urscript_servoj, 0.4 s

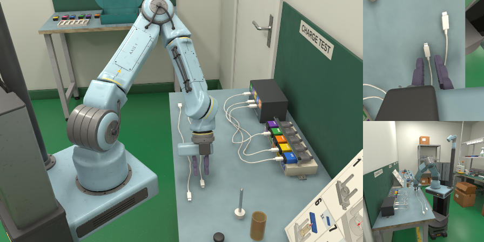R joints -26 56 -63 143 60 29 27, 299 -187 839, -25 -34 -91, -80 60 0, 21. Torso joints 503. Base. Camera -250 -754 1525, 53 65 -54, 76 -65 -3
servoj([-0.4506, 0.9725, -1.1069, 2.4995, 1.0527, 0.5083, 0.4739])
rq_move(182)
set_torso([0.503])
set_base([0.000, 0.000, 0.0000])

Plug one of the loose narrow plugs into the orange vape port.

servoj([-0.3633, 0.9892, -1.0082, 2.5045, 1.2382, 0.4301, 0.3464])
set_base([0.000, 0.000, 0.0004])
